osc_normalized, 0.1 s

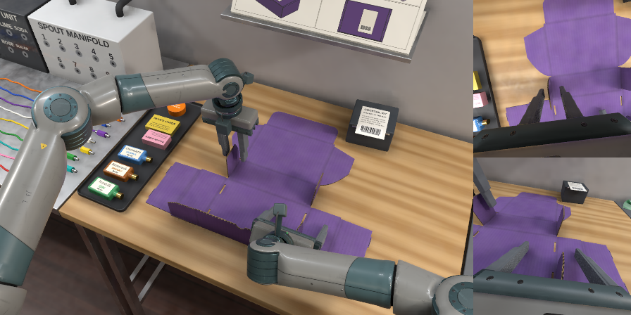R 662 -95 879, 81 1 -58, 1 -100 0, 120. L 763 121 925, 10 -2 -99, 1 -100 3, 40. Base. Camera 58 -248 1785, 60 31 -74, 44 -90 -2

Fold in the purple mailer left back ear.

[0.000, 0.000, 0.000, 0.000, 0.000, 0.000, -0.87, -0.001, 0.002, -0.002, 0.004, -0.003, 0.000, 0.51, 0.000, 0.000, 0.000]
